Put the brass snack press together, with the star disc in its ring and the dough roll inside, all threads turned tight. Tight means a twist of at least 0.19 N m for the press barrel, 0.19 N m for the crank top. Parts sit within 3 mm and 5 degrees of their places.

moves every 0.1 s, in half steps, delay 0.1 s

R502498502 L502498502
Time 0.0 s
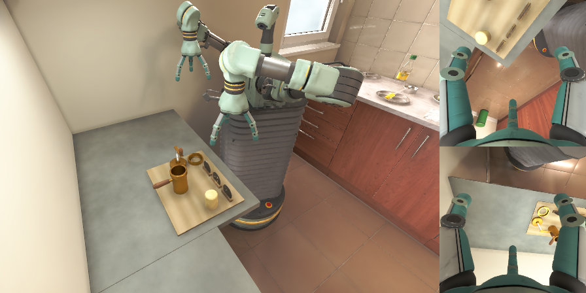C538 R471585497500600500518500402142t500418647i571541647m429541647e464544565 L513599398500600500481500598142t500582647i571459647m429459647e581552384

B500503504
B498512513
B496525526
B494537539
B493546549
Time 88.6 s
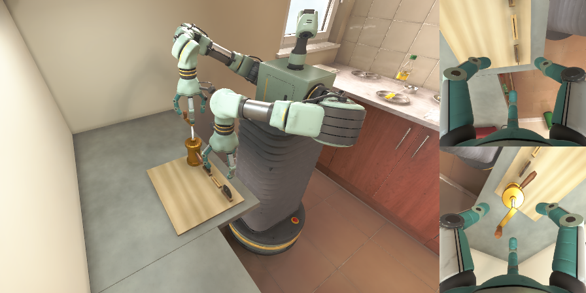C538 R475604435500600500427500432089t500448647i545526646m455527646e469547505 L507626385500600500558500581083t500550646i543475646m456476646e567558350

R502630502500454500500
R502630502500466500500e470586489
R502606502500478500500
R502578502498486500500
R502548502498492500500
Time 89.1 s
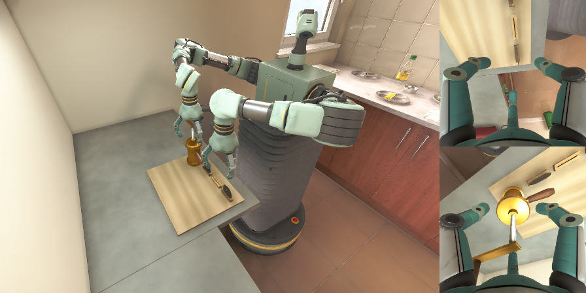C538 R475631435500600501456501410089t500448647i545526646m455527646e463564504 L506626385500600500558500581083t500550646i543475646m456476646e567558350

R502530502
hold
hold
hold
hold
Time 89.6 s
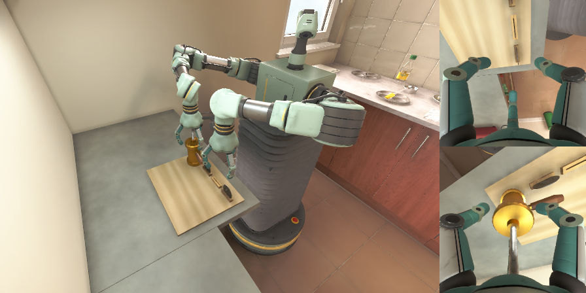C538 R475637435500600500459500409089t500448647i545526646m455527646e462566504 L507626385500600500558500581083t500550646i543475646m456476646e567558350

R502498502t500508500i492496500m507495500
R502500502t500512500i489494500m510493500
Rt500512500i490494500m510494500
R502500500t500504499i494497499
R502506502t500514497i480489495m520489495
R502512502500504502500t500528491i464480485m536479485
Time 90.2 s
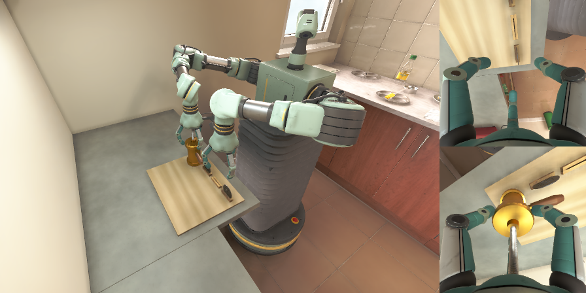C538 R475637435500600500459500409070t500458647i537521646m462522646e462567504 L507626385500600500558500581083t500550646i543475646m456476646e567558350

R502512502502528500500t500535486i457475477m544475477
R502512502502558500500i457476477m543476477
R502512502502596500500
R502512502500624500500t500533487
R504512502500642500500
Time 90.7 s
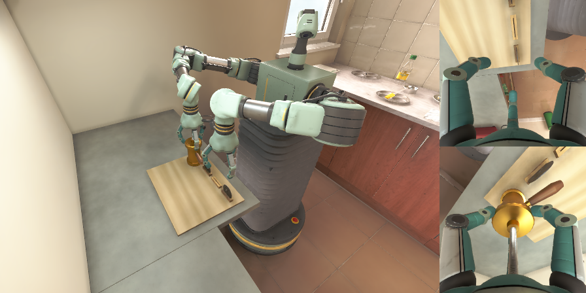C538 R475637435500600500429500430068t500459646i537521646m463521646e462568503 L507626385500600500558500581083t500550646i543475646m456476646e567558350

R504512502502648500500
R502512502502650500500
R502512502502650500500e494542496
R502510502502650500500
R502512502502650500500
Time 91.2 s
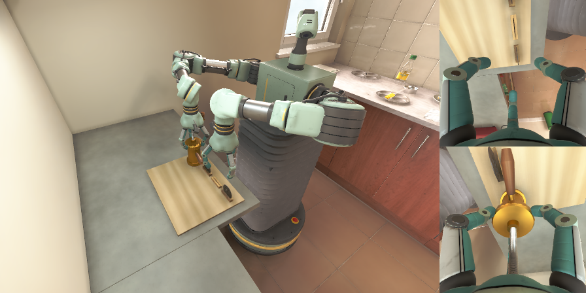C538 R475637435500600500405500530068t500459646i537521646m463521646e461573504 L507626385500600500558500581083t500550646i543475646m456476646e567559350

R502510502502650500500
R502512502500650500500
R502512502500650498500
R502512502502650498500i457477478e496550498
R502510502502650498500
